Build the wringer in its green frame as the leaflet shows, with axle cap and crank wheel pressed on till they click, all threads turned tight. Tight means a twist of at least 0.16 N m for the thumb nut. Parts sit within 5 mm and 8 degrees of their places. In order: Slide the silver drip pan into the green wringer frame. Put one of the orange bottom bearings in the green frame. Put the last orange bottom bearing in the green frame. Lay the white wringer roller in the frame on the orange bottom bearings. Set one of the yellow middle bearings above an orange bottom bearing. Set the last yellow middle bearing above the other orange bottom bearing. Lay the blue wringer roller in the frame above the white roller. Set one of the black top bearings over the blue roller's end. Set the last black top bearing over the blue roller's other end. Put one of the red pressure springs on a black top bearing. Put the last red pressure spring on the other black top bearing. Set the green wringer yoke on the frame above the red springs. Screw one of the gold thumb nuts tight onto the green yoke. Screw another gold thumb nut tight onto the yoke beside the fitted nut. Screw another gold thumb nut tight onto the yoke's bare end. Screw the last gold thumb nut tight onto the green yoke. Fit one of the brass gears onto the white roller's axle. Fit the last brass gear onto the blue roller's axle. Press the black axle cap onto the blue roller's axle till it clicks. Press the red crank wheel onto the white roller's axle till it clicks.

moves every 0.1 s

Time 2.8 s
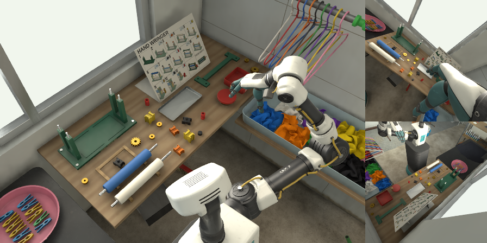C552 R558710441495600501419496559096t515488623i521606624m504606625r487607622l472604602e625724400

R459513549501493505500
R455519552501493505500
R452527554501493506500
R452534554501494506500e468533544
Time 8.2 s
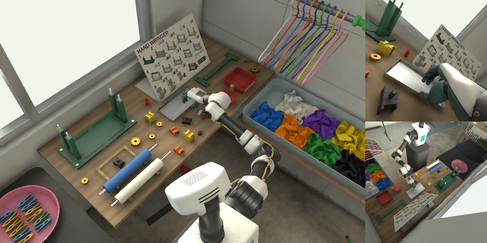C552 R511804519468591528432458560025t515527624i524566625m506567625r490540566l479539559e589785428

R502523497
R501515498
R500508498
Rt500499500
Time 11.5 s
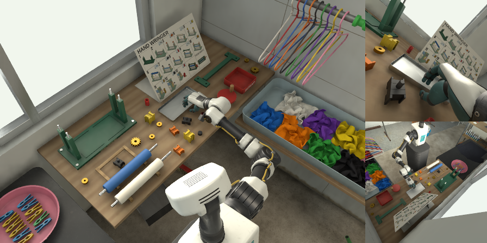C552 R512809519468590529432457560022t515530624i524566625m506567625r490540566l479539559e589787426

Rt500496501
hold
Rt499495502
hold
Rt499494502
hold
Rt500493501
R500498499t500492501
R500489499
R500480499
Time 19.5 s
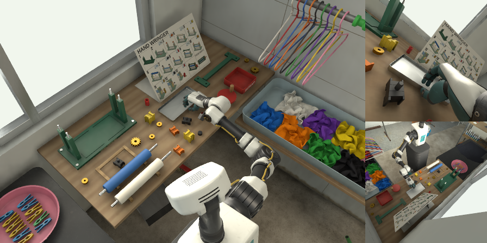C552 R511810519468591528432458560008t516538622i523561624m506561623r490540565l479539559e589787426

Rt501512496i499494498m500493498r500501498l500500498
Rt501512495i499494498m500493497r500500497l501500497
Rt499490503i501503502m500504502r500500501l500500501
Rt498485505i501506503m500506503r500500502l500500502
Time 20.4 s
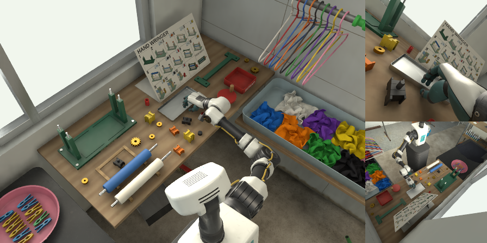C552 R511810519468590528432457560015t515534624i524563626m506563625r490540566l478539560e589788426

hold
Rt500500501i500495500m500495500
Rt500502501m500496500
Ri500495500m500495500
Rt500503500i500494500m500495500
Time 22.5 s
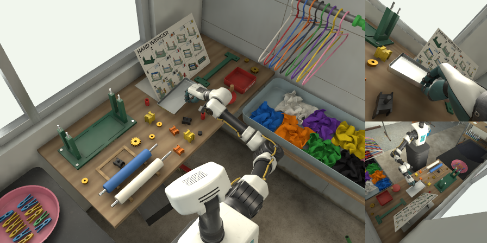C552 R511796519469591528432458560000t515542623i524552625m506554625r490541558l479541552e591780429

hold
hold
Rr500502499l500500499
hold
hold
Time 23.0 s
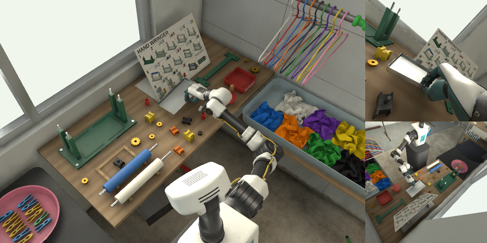C552 R511795519469591528432458560000t515542623i524552625m507554625r490543556l478541551e591780429

R490487494500499500500
R479476488499499499500
R468465482499498498500
R461459478499498498500t507535479i494480490m497480487
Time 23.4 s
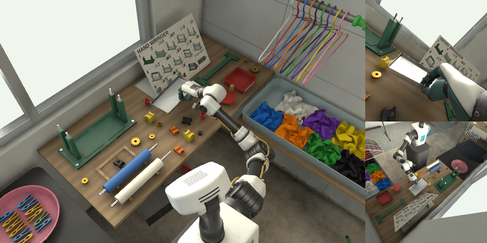C552 R502786514470592526430460559000t515542623i524552625m507554625r490543556l478541551e584784431

R458455476499497499500
R458455474499497499500
R459456473
R458456472500498500500
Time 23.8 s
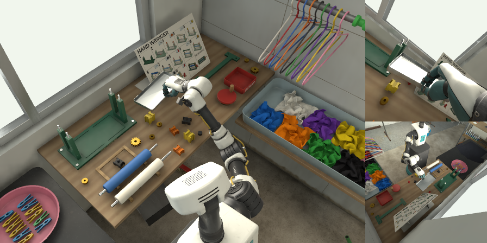C552 R485769503470592524428462558000t515542623i524552626m507554625r490543556l478541551e558788434

R457459471502498501500
R455463471503498501500
R451469471505498499500
R446475471506498497500
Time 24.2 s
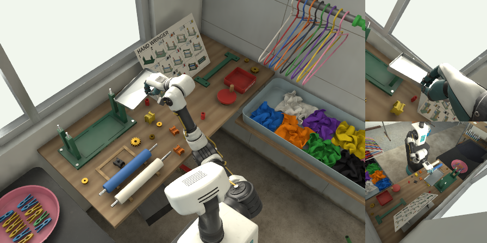C552 R466755492470591527426460553000t515542623i524552626m507554625r490543556l478541551e528786431

R443487471508499495500
R441496471509500492500
R441505471510499490500
R442511471511499489500
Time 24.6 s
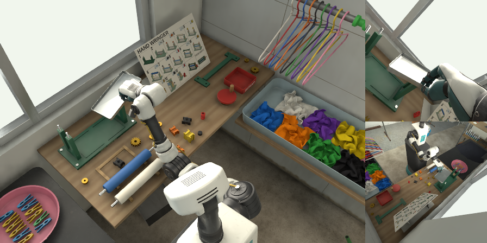C552 R442755481480590538420462547000t515542623i524552626m507554625r490543556l478541551e500782414

R444518471512498488500
R446523471511499488500
R451532473508501491500t508535480
R458540477505503496500
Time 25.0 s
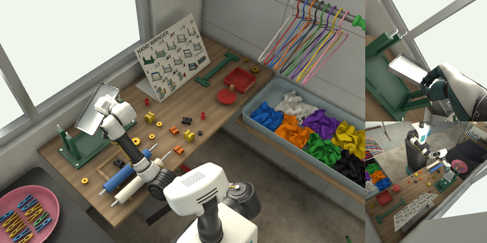C552 R421767471493587549415469543000t515542623i524552626m507554625r490543556l478541551e486781395

R471546484498506505500
R483546491492508513500
R494542496487509518500
R499537499485508520500
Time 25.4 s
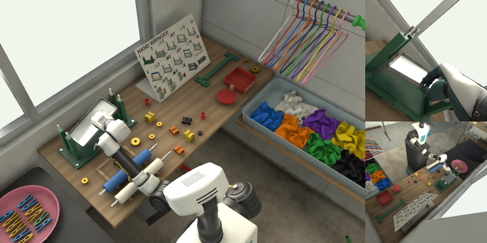C552 R414785467483590539427461556000t515542623i524552626m507554625r490543556l478541551e488790387

R502535500486507519500
R503535500489505515500
R502532499494503508500
R501526499498501503500
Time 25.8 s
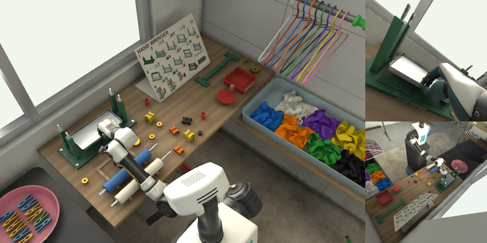C552 R414800467469591528438458566000t515542623i524552626m507554625r490543556l478541551e494799386

R500515499
hold
hold
hold
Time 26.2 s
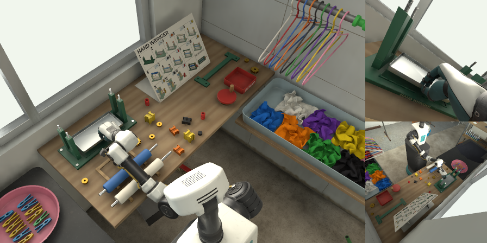C552 R414803467469591528438458566000t515542623i524552626m507554625r490543556l478541551e495801385

hold
hold
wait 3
R501498498500498499500
R502498497499497498500
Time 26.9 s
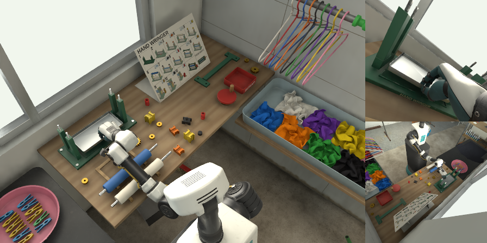C552 R414803467469591528437459566000t515542623i524552626m507554625r490543556l478541551e495800386

R502501498500498498500i494479489m498479486
R500505499500499499500
R500509499
R500508499
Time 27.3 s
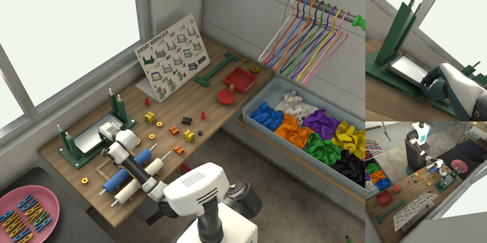C552 R415806467471592526435461565000t515542623i524552626m506554625r490543556l478541551e496801386

hold
R501501498
hold
R500500498
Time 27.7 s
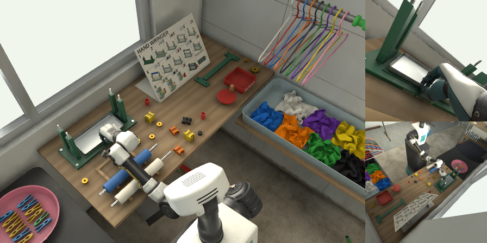C552 R415807467470592527435460564000t515542623i524553626m506553625r490543556l478541551e496801386

hold
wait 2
R500495498
R500491498
R500491499
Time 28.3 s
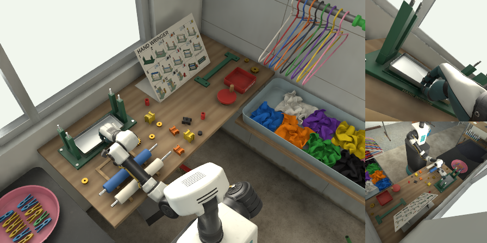C552 R415806467471592526435461565000t515541623i524553626m506553625r490543556l478541551e496801386

hold
hold
hold
hold
hold
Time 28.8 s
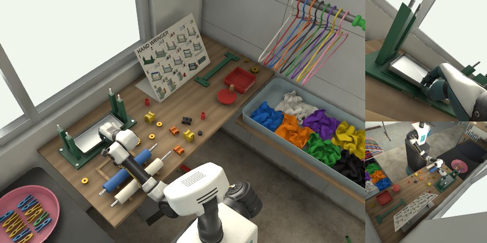C552 R415805467471592526435461565000t515541623i524553626m506553625r490543556l478541551e496801386

hold
R500496499500498500500
R500495499500496500500
R500498499500496500500
R500503499
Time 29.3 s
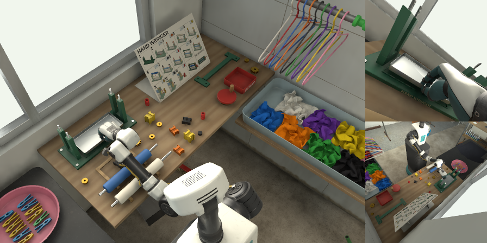C552 R415805467470592525432461562000t515541623i524553626m506553625r490543556l478541551e496800387

R500506499
R500505499
hold
hold
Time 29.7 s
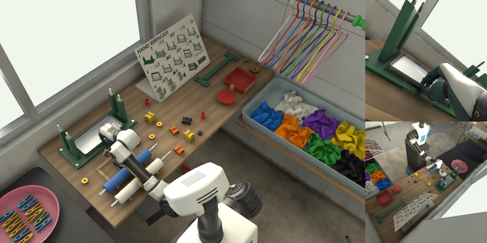C552 R414807467470592525432461562000t515541623i524553626m506553625r490543556l478541551e497801387

R501498498
hold
hold
R500498499
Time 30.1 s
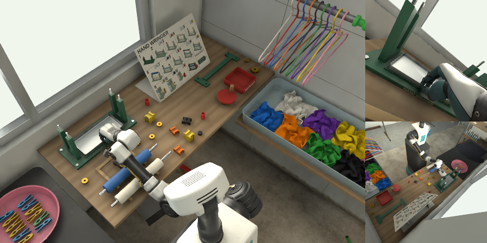C552 R415807467470592525432461562000t515541623i524553626m506553625r490543556l478541551e497801387

hold
hold
hold
R500498499500500500500t504519492i497488495m499489494
Rt500501500i500499500m500499500
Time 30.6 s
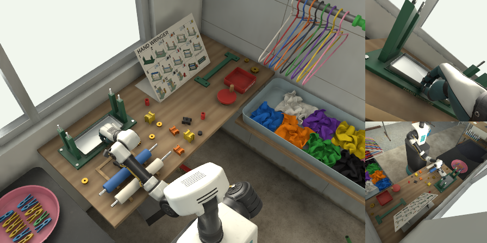C552 R414807467470592524432461562000t515541623i524553626m505553625r490543556l478541551e497801387

Rt500498500i500502500m500502500
Rt500497500i500504500m501504500
Rt500493500i500510500m500508500r500499502l500499501
Rt500491500i500511499m501508500r500496503l501498505
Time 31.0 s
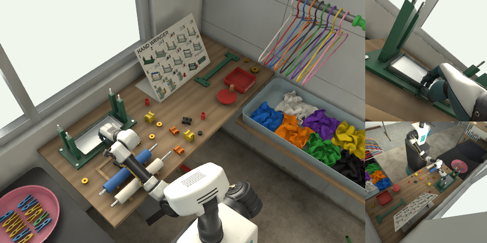C552 R414807467470592524432461562006t515537624i524558626m506558625r490543556l478541551e497801387

Ri499505499m500504500r500499505l501499504
Rt500493501r500499504
R500492498t500494501r500501505l500499504
R500479498l500499504
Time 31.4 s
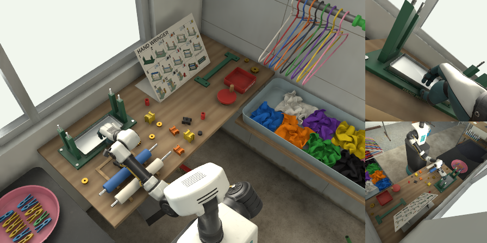C552 R414807467470592524432461562017t515531624i524563625m506562625r490541562l478540556e497801387

R504468497503496500500t500498501r500500503
R511466493508489500500t500502500r500500502l501500502
R519472489512482499500t500503500m501500500
R525480486515479498500r500499501
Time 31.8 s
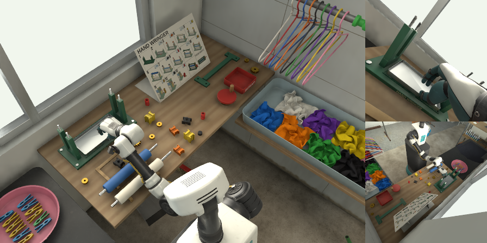C552 R418795465467590529424456548018t515530624i523563625m506562625r490541565l479539559e497801388

R528487485517478498500r500499501
R530492484518478497500
R531493482519477497500
R532494482520478497500
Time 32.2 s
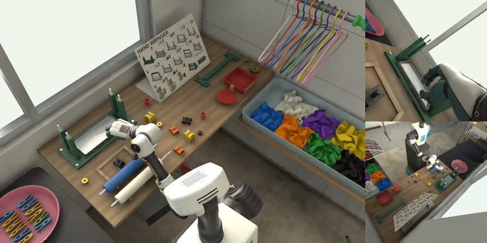C552 R430791459459582539413452511017t515531624i523563625m507562625r490540566l479539560e507810389

R530495483519480497500
R527496485517483497500
R518498488512488497500
R509499494
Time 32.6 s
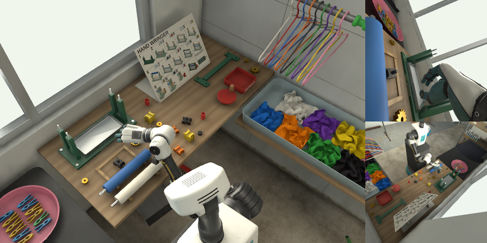C552 R441789454452573548412457479017t515531624i523563625m507562625r490540566l479539560e519816391

hold
R500498499
hold
hold
Rt500496501i501506502m500503501r500500501
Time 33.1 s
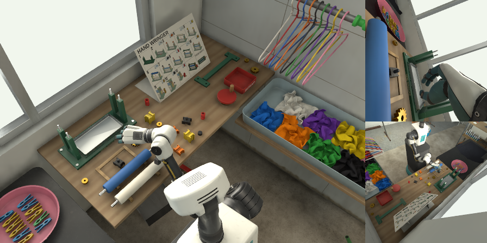C552 R441789454452574548412457477017t515531624i523563625m507562625r490540566l479539560e519816392

Rt499483503i500520504m499514503r500498512l500499504
Rt499468501i499532501m499528502r498512541l500501525
Rt500464498i497531498m498532501r497539553l497524546
Rt501474496i497523496m498529498r497565539l492559538
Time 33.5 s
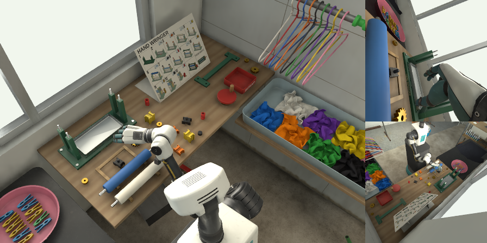C552 R441789454452574548412457477075t514501626i523594627m506589628r488551608l479541588e519816392

Rm498518497r500548516l493562515
Rr501525500
Rr500511498l500514494
Rt500499500l500505497
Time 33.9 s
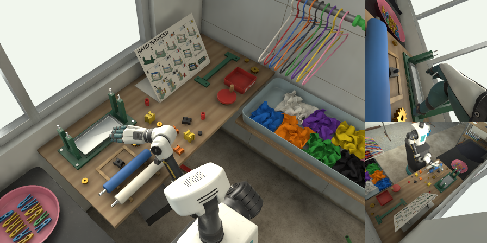C552 R441789454452574548412457477096t515488623i521604625m504607625r488602623l472602604e519816392

hold
Rr500502499 B500500492
B499500477
B499500459
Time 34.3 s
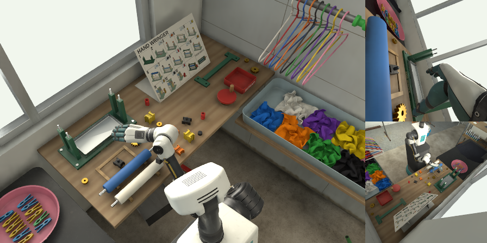C552 R445789457453574549412457480096t515488623i521604625m504607625r487607622l472603603e522816392

B499499445
B499499439
B498500441
B499500449
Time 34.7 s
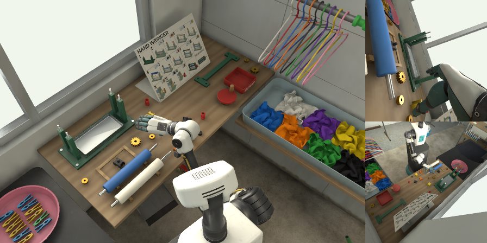C552 R471789470462574556410457495096t515488623i521604625m504607625r487607621l472603603e535816393

B499500464
B500500483
hold
hold
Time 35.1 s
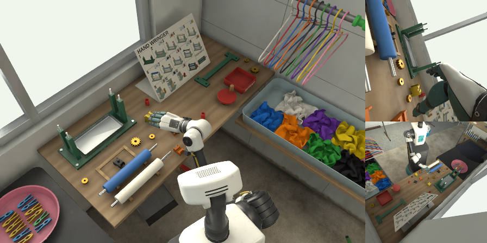C552 R481789474466574559410457501096t515488623i521604625m504607625r487607621l472603603e540816393

hold
hold
R508500492504493498500t500503501i500497501m500496500r500496500l500496502
R515503485509486496500t500511501i500488500m500488500r500487500l500489505
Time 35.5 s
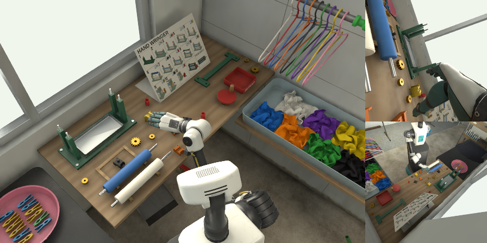C552 R482789473465573559409458498096t515488623i521603625m504606625r488606621l472601604e542816393

R522506480513481494500t500511501i500489500m500488500l500489505
R525507478515478492500t500513500i500491499m500488500r500488500l500488503
R525507477517477492500t500511500i500489500m500488500r500488500l500488501
R525508476517477492500t500512500i500487500m500488500r500488500
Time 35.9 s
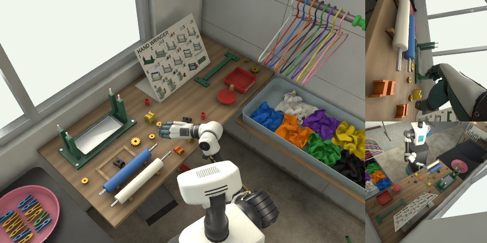C552 R491792465454564562411471464070t515504624i521588625m504590625r488589621l473583610e566819397

R524510476518477492500t500513500i500488500m500488500r500488500l500498499
R524512477518477492500t500505500i500499500m500499500r500495500l500502499
R520513481516480494500t501517498i500493499m500496499r500495500l500499500
R516512484513484495500t500503500i500498500m500496500
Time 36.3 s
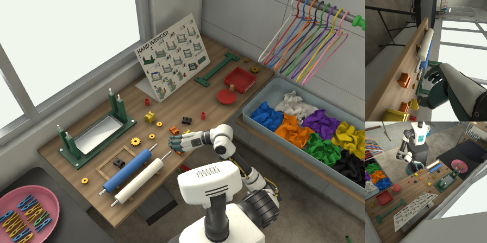C552 R500797456441554560425493434048t516517624i521578625m504581625r488579621l473581609e594812398

R508508491508491497500t500511498i500492499m500494499r500498500
R502502496t499495501i500501501m500498501
hold
hold
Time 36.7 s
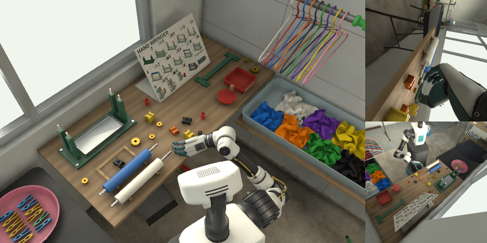C552 R502799454438551559431500428042t515519624i521575626m504577625r488577621l473578609e600809398

Rt500498500
hold
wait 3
R500499499
hold
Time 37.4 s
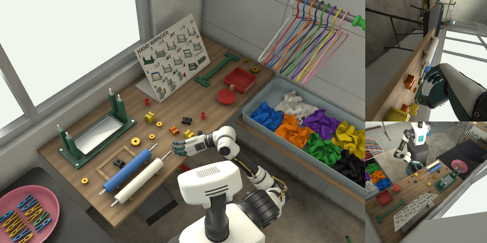C552 R503799454438552559431500428044t515517624i521576626m504577626r488577621l473578609e600809398

hold
hold
R499506499
R499514498
R499518498
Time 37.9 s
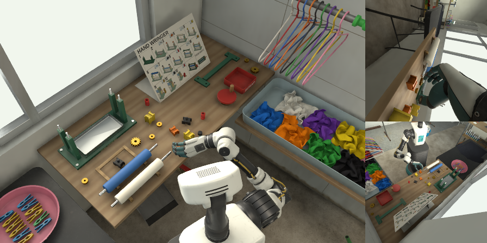C552 R502802454438551559431500428044t515517624i521576626m504577626r488577621l473578609e600810397

R500517499
R500513499
R500509498
R499504498
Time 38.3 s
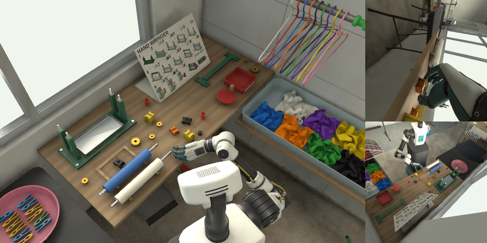C552 R503809454438551559431500428044t515517624i521576626m504577626r488577621l473578609e600812393

hold
hold
hold
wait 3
Rt505512500i501495500
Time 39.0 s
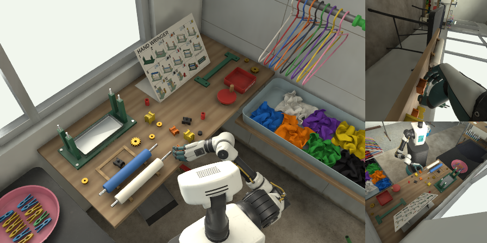C552 R502809454438552559431500428044t515518624i521576626m504577626r488577621l473578609e599813393

Ri502496501
Ri501496501
Ri500496500
Rt501501500i500496500
